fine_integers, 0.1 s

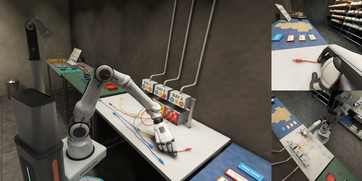R 384 -490 2, 27 -38 -89, -81 -58 0, 30, tips 23 31 157, 23 103 159, 9 61 103, -14 57 93, -30 55 84. Base. Camera -457 -654 686, 81 47 -35, 52 -85 9
38439,-49028,246,25395,-13026,6186,3042,2311,3054,15736,2284,10307,15903,889,6144,10340,-1385,5712,9284,-3041,5529,8369,0,0,0

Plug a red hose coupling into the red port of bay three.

38440,-49018,43,25401,-13022,6157,3970,2156,2206,16482,2129,11009,16750,872,6160,10549,-1383,5733,9395,-2946,5544,8496,11,-8,1
